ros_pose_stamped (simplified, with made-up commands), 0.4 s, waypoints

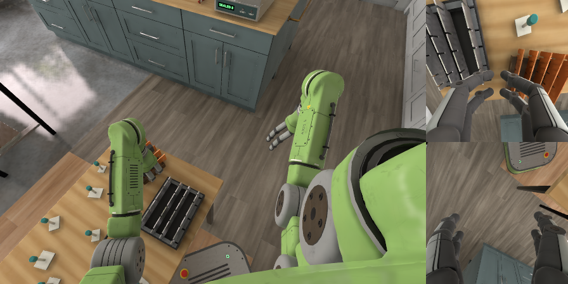R 385 -413 973, 0 0 -100, 19 98 0, 126, tips 18 -74 147, 18 74 147, -18 74 147, -18 -74 147. L 476 96 877, 0 0 -100, 82 57 0, 10, tips 19 13 147, 18 -13 147, -18 -13 147, -18 13 146. Base. Camera 100 -21 1592, 51 -18 -85, -32 -95 0
right_pose: {position: {x: 0.3851, y: -0.4127, z: 0.9729}, orientation: {x: -0.096, y: -0.995, z: -0.001, w: 0.001}}
right_gripper: {position: 0.1261}
right_thumb: {thumb_x: 0.0185, thumb_y: -0.0738, thumb_z: 0.1467}
right_index: {index_x: 0.0184, index_y: 0.0737, index_z: 0.1467}
right_middle: {middle_x: -0.0184, middle_y: 0.0737, middle_z: 0.1467}
right_ring: {ring_x: -0.0184, ring_y: -0.0737, ring_z: 0.1467}
left_pose: {position: {x: 0.4758, y: 0.0957, z: 0.8769}, orientation: {x: -0.466, y: -0.885, z: 0.002, w: 0.001}}
left_gripper: {position: 0.0104}
left_thumb: {thumb_x: 0.0186, thumb_y: 0.0130, thumb_z: 0.1470}
left_index: {index_x: 0.0184, index_y: -0.0133, index_z: 0.1469}
left_middle: {middle_x: -0.0184, middle_y: -0.0134, middle_z: 0.1469}
left_ring: {ring_x: -0.0184, ring_y: 0.0131, ring_z: 0.1464}
base: {forward: 0.0000, left: 0.0000, turn_left: 0.000}

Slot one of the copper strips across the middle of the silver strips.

right_pose: {position: {x: 0.3841, y: -0.4129, z: 0.9733}, orientation: {x: -0.096, y: -0.995, z: -0.002, w: 0.000}}
left_pose: {position: {x: 0.4748, y: 0.0956, z: 0.8774}, orientation: {x: -0.467, y: -0.884, z: 0.000, w: 0.000}}
left_gripper: {position: 0.0097}
left_index: {index_x: 0.0184, index_y: -0.0132, index_z: 0.1470}
left_middle: {middle_x: -0.0184, middle_y: -0.0135, middle_z: 0.1469}
left_ring: {ring_x: -0.0184, ring_y: 0.0124, ring_z: 0.1464}
base: {forward: 0.0193, left: 0.0242, turn_left: -0.095}
